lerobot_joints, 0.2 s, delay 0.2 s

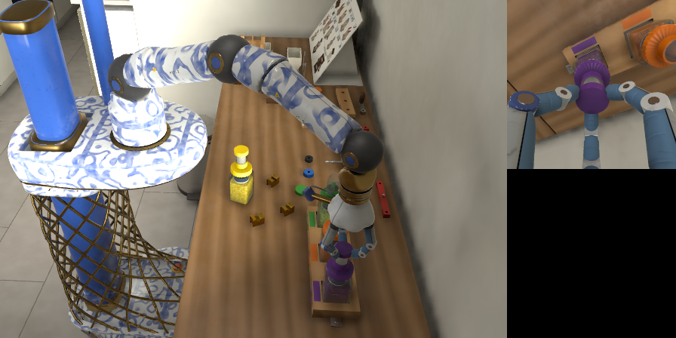R joints 29 60 -13 49 12 71 -76, 575 -358 180, 1 -1 -100, 81 59 0, 30, tips 0 -23 145, 21 14 145, -18 10 145. Torso joints 580. Base. Camera 422 -1044 943, -4 77 -63, 100 7 1
{"j1.pos": 29.3, "j2.pos": 60.1, "j3.pos": -13.4, "j4.pos": 49.2, "j5.pos": 12.2, "j6.pos": 71.3, "j7.pos": -75.9, "grip.pos": 21, "thumb_x.pos": 0.0, "thumb_y.pos": -23.1, "thumb_z.pos": 144.8, "index_x.pos": 20.9, "index_y.pos": 13.9, "index_z.pos": 145.3, "middle_x.pos": -18.4, "middle_y.pos": 10.5, "middle_z.pos": 144.9, "t1.pos": 580.2, "forward.pos": 0.0, "left.pos": 0.0, "turn_left.pos": 0.0}

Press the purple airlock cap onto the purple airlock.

{"j1.pos": 29.3, "j2.pos": 59.3, "j3.pos": -13.3, "j4.pos": 49.1, "j5.pos": 12.0, "j6.pos": 72.5, "j7.pos": -75.7, "grip.pos": 24, "thumb_x.pos": 0.0, "thumb_y.pos": 16.5, "thumb_z.pos": 117.0, "index_x.pos": -25.6, "index_y.pos": -15.0, "index_z.pos": 99.3, "middle_x.pos": 25.5, "middle_y.pos": -15.2, "middle_z.pos": 99.3, "t1.pos": 579.6, "forward.pos": 0.0, "left.pos": 0.0, "turn_left.pos": 0.0}
